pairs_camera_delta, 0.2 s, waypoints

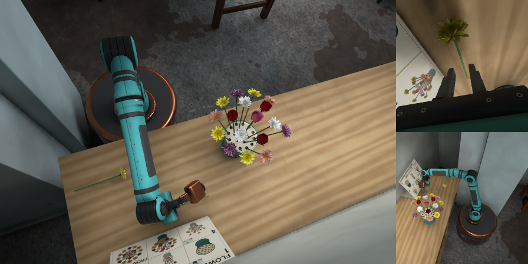R -88 305 1051, 30 21 93, -35 -89 31, 28. Base. Camera 1968, 11 -37 -92

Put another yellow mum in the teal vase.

position x=+2 y=+2 z=+3 rotation rx=+0.0 ry=+0.3 rz=+0.0 | base forward=+0 left=+0 turn_left=+0.0
